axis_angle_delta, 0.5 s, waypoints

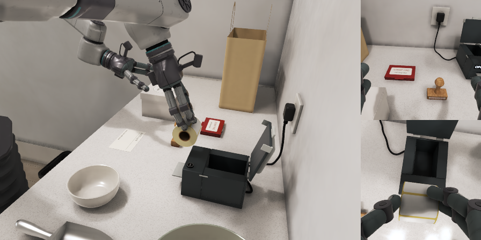R 579 -396 189, 30 -34 -89, -59 -80 10, 39, tips 0 -33 145, 12 15 144, -12 29 147. L 616 -110 182, 67 -67 -31, -71 -71 0, 126, tips 0 75 146, 12 -74 147, -12 -74 147. Camera 282 -865 474, 45 76 -47, 87 -49 4

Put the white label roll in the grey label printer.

right position: 6.1 -7.6 -1.4; rotation: -0.77 -0.62 -0.14 2.9; gripper: 2.6; thumb: 0.0 0.5 -0.1; index: 0.0 0.4 0.1; middle: 0.0 -1.0 -0.2
left position: 0.0 0.0 0.0; gripper: 12.6; thumb: 0.0 0.0 0.0
